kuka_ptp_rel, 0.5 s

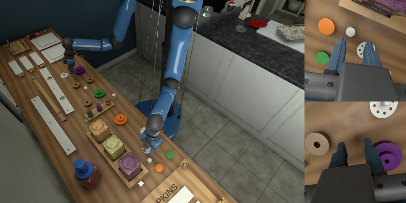R joints 25 15 90 3 -92 -11, 528 -418 941, 21 -5 -98, -25 -97 -1, 33. L joints 30 19 90 4 -98 -18, 533 457 983, 21 5 -98, 20 -98 0, 32. Torso joints 794. Base. Camera 804 764 1913, -43 -45 -78, -74 67 1

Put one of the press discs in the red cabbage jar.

R: PTP_REL {A1 5.29, A2 6.60, A3 -14.18, A4 0.56, A5 14.32, A6 1.60}
R: GRIP(32.3)
L: PTP_REL {A1 -3.97, A2 -14.49, A3 8.02, A4 -1.29, A5 13.51, A6 9.77}
L: GRIP(32.8)
